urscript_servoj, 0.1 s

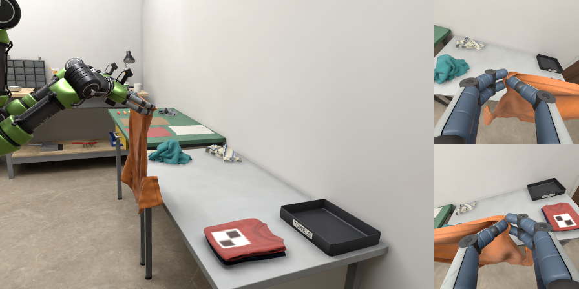R joints -2 -15 142 48 -66 79, 512 -126 1191, 88 8 -46, 0 -98 -18, 0, tips 0 -6 143, 12 7 145, -12 6 145. L joints 7 -15 142 55 -72 75, 511 162 1191, 88 -8 -47, 0 -98 18, 0, tips 0 8 143, 12 -7 145, -12 -7 145. Torso joints 733. Base. Camera 279 -1192 1372, 40 88 -27, 91 -40 5
servoj([-0.0285, -0.2633, 2.4867, 0.8332, -1.1494, 1.3797]) # right
rq_move(255) # right
set_thumb([0.000, -0.006, 0.143]) # right
set_index([0.012, 0.007, 0.145]) # right
set_middle([-0.012, 0.006, 0.145]) # right
servoj([0.1247, -0.2562, 2.4843, 0.9544, -1.2519, 1.3055]) # left
rq_move(255) # left
set_thumb([0.000, 0.008, 0.143]) # left
set_index([0.012, -0.007, 0.145]) # left
set_middle([-0.012, -0.007, 0.145]) # left
set_torso([0.733])
set_base([0.000, 0.000, 0.0000])

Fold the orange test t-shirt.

servoj([-0.0128, -0.2997, 2.3926, 0.8695, -1.1514, 1.3371]) # right
set_thumb([0.000, 0.000, 0.140]) # right
set_index([0.012, 0.000, 0.143]) # right
set_middle([-0.012, 0.001, 0.142]) # right
servoj([0.1364, -0.2946, 2.3878, 0.9762, -1.2554, 1.2522]) # left
set_thumb([0.000, 0.003, 0.141]) # left
set_index([0.012, -0.003, 0.143]) # left
set_middle([-0.012, -0.002, 0.144]) # left
